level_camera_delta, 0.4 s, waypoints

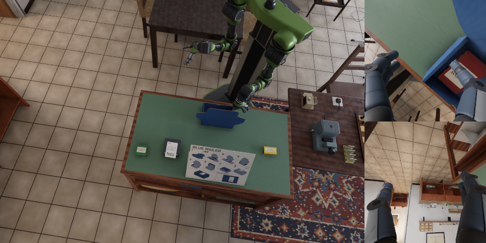R 106 1629 1358, -60 80 -2, 13 7 -99, 126, tips 0 -75 146, 12 74 147, -12 74 147. L 520 1671 873, 33 94 -5, -86 28 -42, 101, tips 0 60 145, 12 -59 147, -12 -58 146. Base. Camera 1797, 5 90 43, 100 -5 0

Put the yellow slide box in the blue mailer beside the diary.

R500500500t500500500i500500500m500500500 L617490431499456494499t500501500i500500500m500500500 B500500500
